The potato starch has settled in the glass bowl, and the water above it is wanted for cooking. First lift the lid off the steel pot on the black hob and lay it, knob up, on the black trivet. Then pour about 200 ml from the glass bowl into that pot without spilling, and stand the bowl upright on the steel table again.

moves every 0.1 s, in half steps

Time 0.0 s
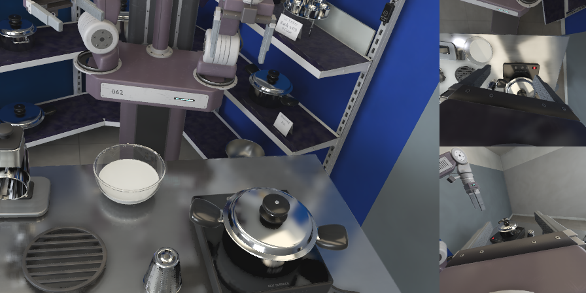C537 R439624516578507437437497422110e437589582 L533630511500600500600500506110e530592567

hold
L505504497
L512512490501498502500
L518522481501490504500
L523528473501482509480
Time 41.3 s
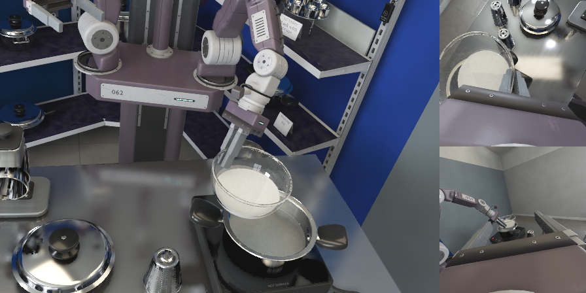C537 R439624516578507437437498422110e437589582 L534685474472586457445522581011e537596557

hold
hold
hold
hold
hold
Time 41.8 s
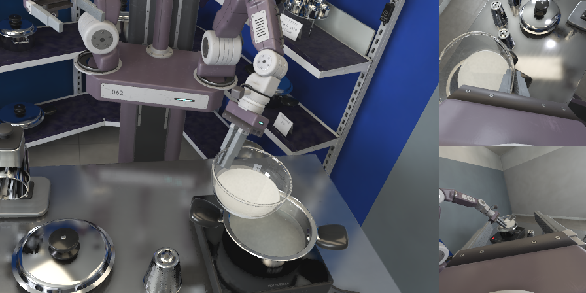C537 R439624516578507437437498422110e437589582 L534685474472586457445522581011e537596557

hold
hold
hold
hold
hold
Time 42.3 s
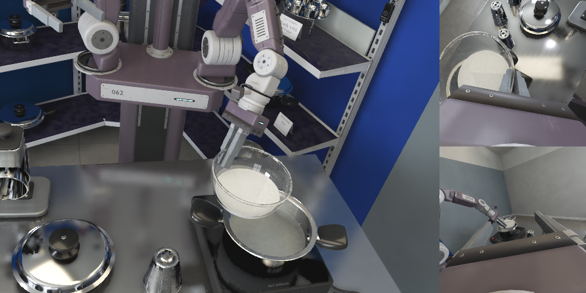C537 R439624516578507437437498422110e437589582 L534685474472586457445522581011e537596557

hold
hold
hold
hold
hold
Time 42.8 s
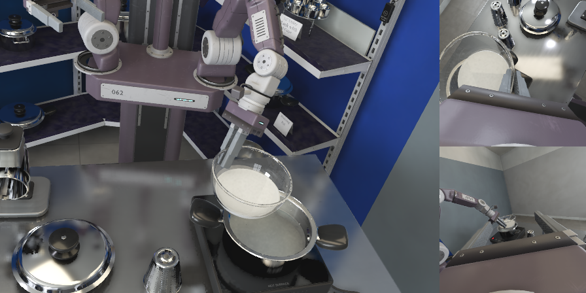C537 R439624516578507437437498422110e437589582 L534685474472586457445522581011e537596557

hold
hold
hold
hold
hold
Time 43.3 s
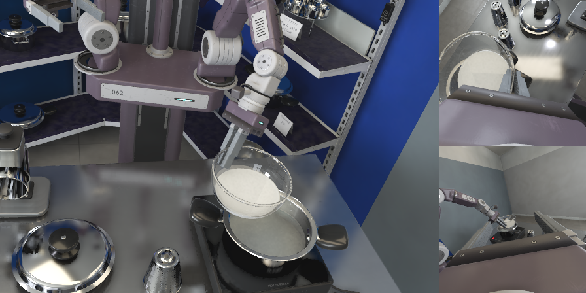C537 R439624516578507437437498422110e437589582 L534685474472586457445522581011e537596557

hold
hold
hold
hold
hold
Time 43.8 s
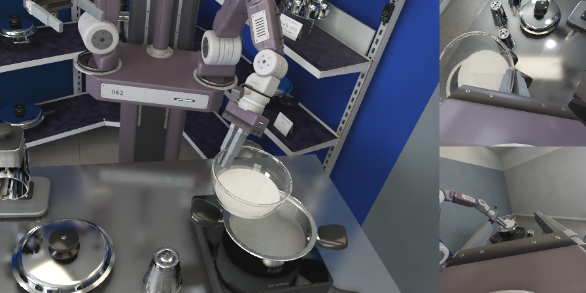C537 R439624516578507437437498422110e437589582 L534685474472586457445522581011e537596557

hold
hold
hold
hold
hold
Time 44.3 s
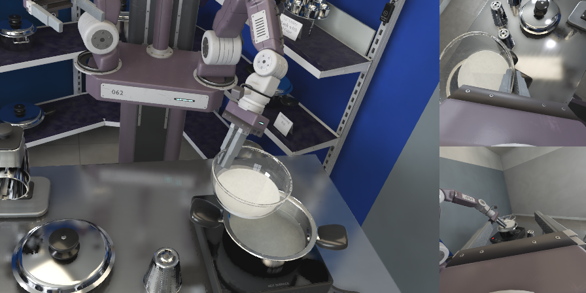C537 R439624516578507437437498422110e437589582 L534685474472586457445522581011e537596557

hold
hold
hold
hold
hold
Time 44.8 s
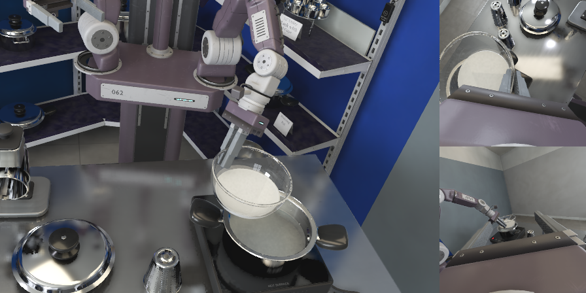C537 R439624516578507437437498422110e437589582 L534685474472586457445522581011e537596557

hold
hold
hold
L490492507
L480492513
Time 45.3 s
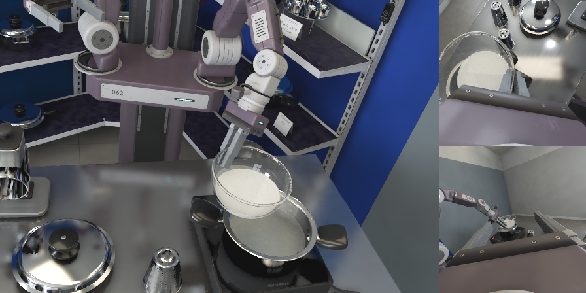C537 R439624515578507437437498422110e437589582 L533685474472586457445523580011e537596558

L463490524494504494500
L451490535494508494500
L435492547494514494500
L429494556495520496500
L430496560494526494500
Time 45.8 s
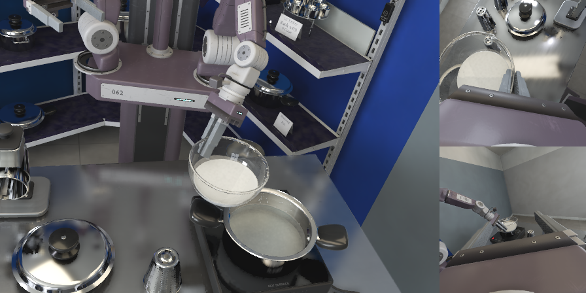C537 R439624516578507437437498422110e437589582 L519685483469586459453524585011e532593565

L437498560494532494500
L443500559494534494500
L446502557494534494500
L447504554492534495500
L447506554493534497500
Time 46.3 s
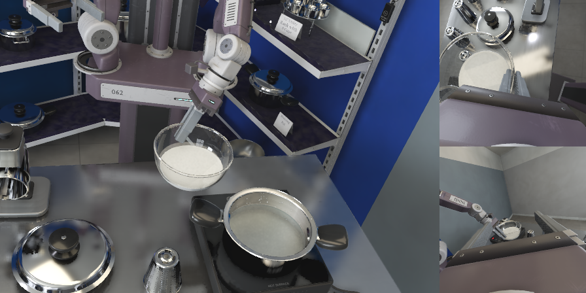C537 R439624516578507437437498422110e437589582 L503687498460586468481526595011e529591571

L447510551493534497500
L451514549492534495500
L452518548492534495500
L455522544493534497500
L457530540493534497500
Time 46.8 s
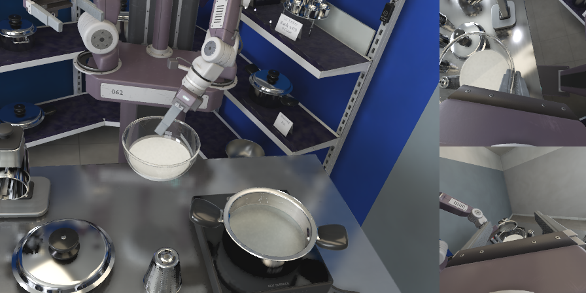C537 R439624516578507437437498422110e437589582 L490694510454587481512527595011e527591570

L459538536492534498500
L461548535492532498500
L465558530492530498500
L471572526493524500500
L479580519493518500500
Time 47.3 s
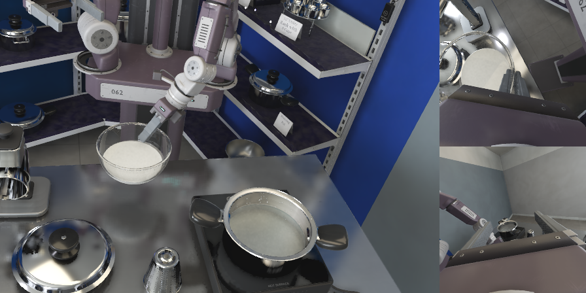C537 R439624516577507437437498422110e437589582 L479710519452587493539528588011e521596556

L489576509494510499500
L498562504496504501500
L500542500
L502526499
L502516499
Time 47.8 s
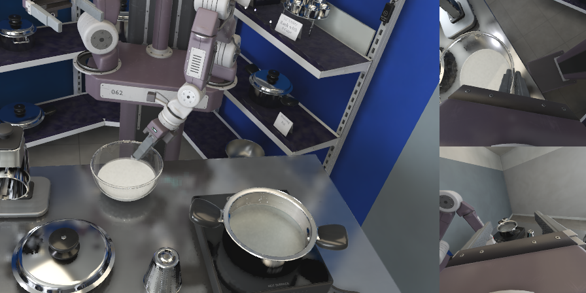C537 R439624516577507437437498422110e437589582 L477727520453588496544527586011e515606542

L502510499
hold
hold
hold
L502494499
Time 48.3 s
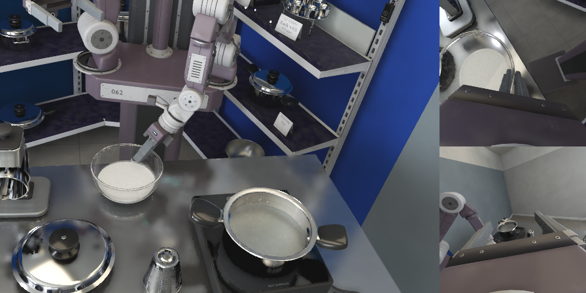C537 R439624516578507437437498422110e437589582 L477729520452588495543528586010e515608540

hold
hold
L502492499
hold
L501498497501500504527
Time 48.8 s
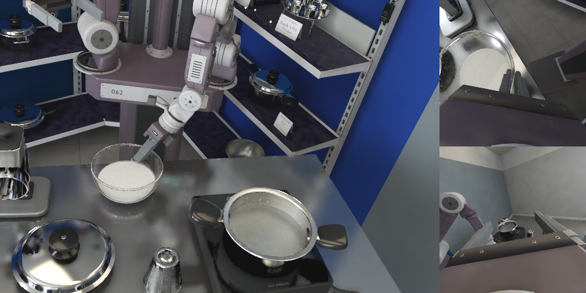C537 R439624516578507437437498422110e437589582 L477730520452588495543528586010e515608539

hold
L502496499
hold
L503496501
L507488500498500501500
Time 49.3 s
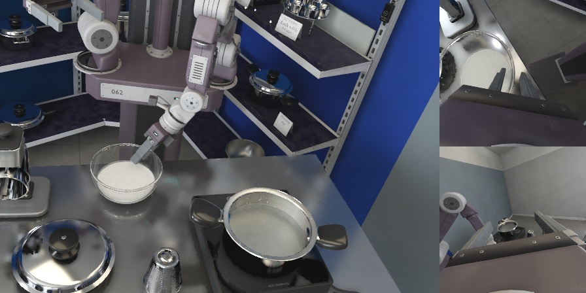C537 R439624516578507437437497422110e437589582 L477729520450587496543529586037e516609539

L513472501
L518450502
L527430504
L532412505
L534402504500500500540
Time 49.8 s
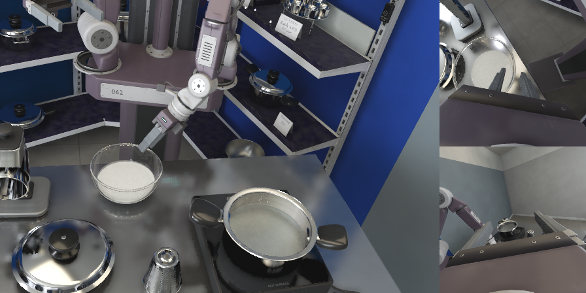C537 R439624516578507437437498422110e437589582 L483715520450586495542530586037e522599551

L531406504500502500540
L528418503502502499540
L520440501502500499540
L513462501503500501540
L504480499
